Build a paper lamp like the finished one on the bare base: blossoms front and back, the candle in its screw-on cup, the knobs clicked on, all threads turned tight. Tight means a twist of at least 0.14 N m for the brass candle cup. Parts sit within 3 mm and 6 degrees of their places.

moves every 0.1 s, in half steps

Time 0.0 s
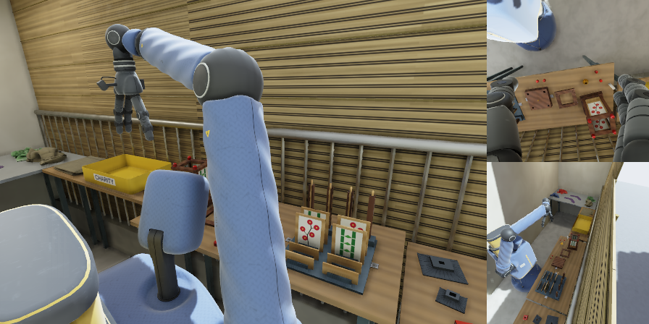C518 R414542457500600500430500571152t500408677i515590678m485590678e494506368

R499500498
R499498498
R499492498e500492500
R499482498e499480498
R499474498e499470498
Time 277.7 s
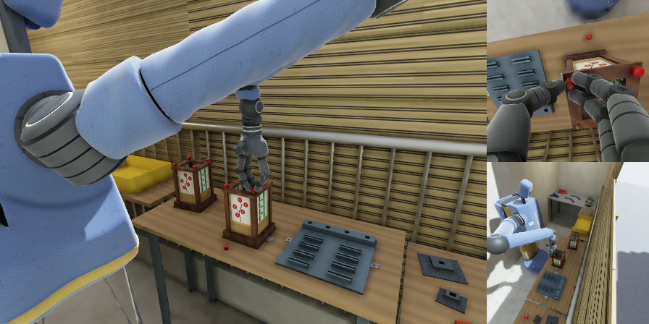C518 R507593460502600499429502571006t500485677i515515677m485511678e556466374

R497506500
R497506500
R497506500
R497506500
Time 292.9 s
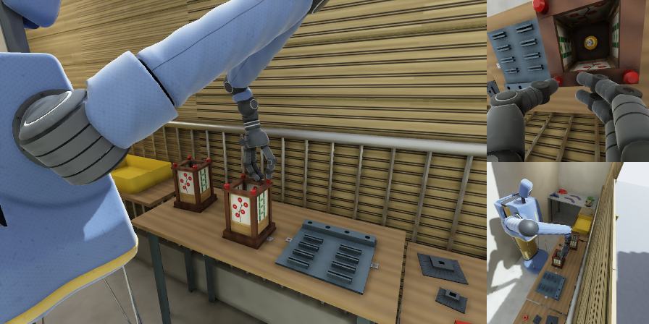C518 R516595489519596482432527569027t500474677i515523678m485524678e537457419

R498512497t500493502i500517501m500512500
R498492497510500510500t500490502i500519501
R498478497516500516500t500489501i500517500
R498466494521500519500t500491500i500509500
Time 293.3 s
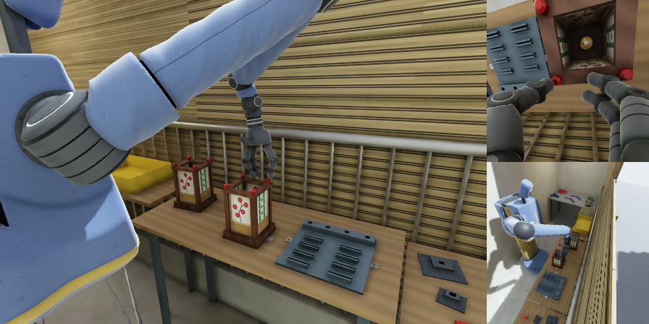C518 R516592489512599488431517570052t500464678i515541678m485535678e541457411

R497462492522500521500t500497499i500498500e544506393
R488462486519500521500i500494500e536506399
R469456470512500514500t500501499i500493500
R453446455505500507500
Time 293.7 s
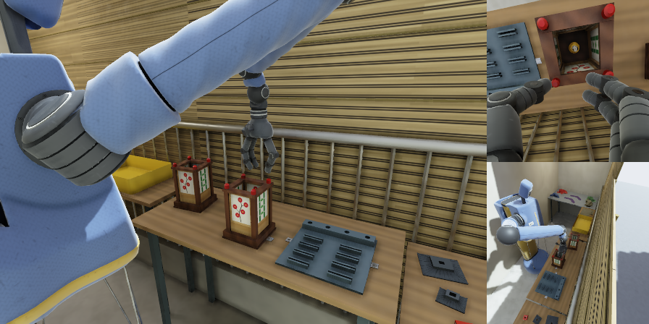C518 R512582484501600500429501571051t500463677i515537678m485536678e548457391

R446440448
R445444446e490466451
R447446449e488466455
R451452454498500501500e487470460
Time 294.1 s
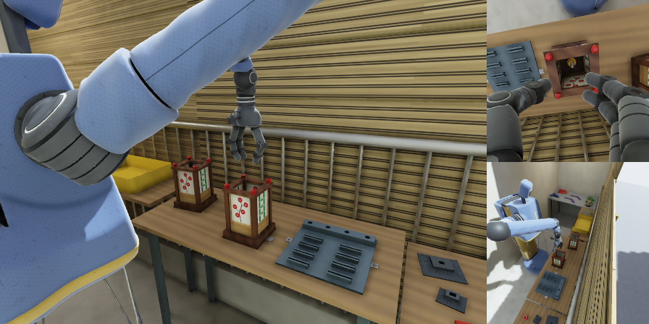C518 R501570473501600501429500571050t500463677i515536678m485536678e546450379

R463464465e491478470
R476476476
R486488490
hold
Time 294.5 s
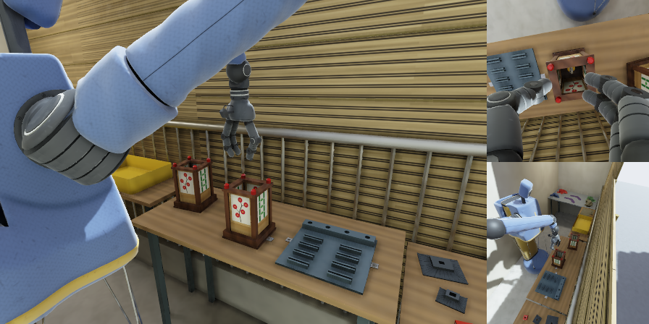C518 R497566468500600500429500571050t500463677i515536678m485536678e544446375

hold
hold
hold
hold
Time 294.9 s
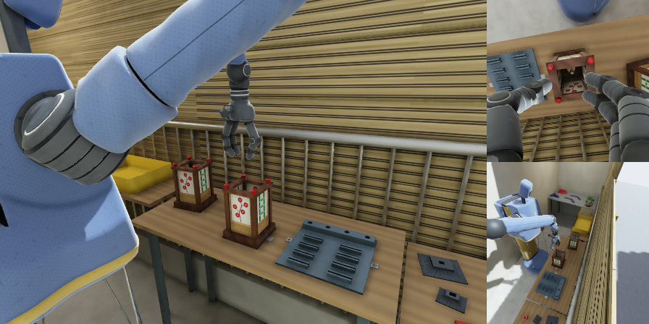C518 R497566468500600500430500571050t500463677i515536678m485536678e544446375

hold
hold
hold
hold
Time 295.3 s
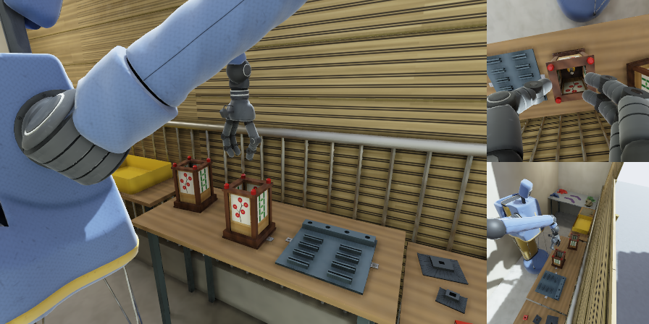C518 R497566468500600500430500571050t500463677i515536678m485536678e544446375

done
